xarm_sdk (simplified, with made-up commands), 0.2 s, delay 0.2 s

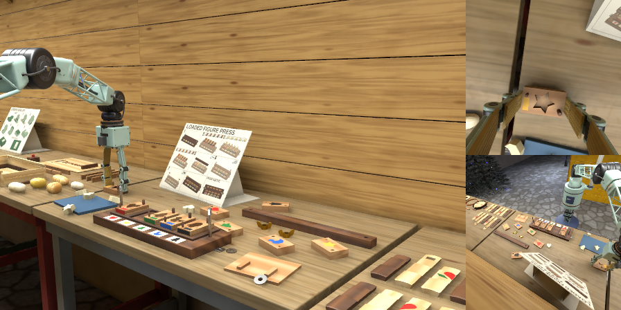R 998 500 873, 0 0 -100, 3 -100 0, 91. Base. Camera -4 -1063 1306, 73 66 -17, 67 -74 -1
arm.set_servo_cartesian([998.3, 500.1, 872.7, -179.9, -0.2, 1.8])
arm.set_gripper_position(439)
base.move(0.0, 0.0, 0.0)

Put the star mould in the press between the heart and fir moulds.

arm.set_servo_cartesian([995.1, 492.0, 926.2, -180.1, -0.2, 3.0])
arm.set_gripper_position(392)
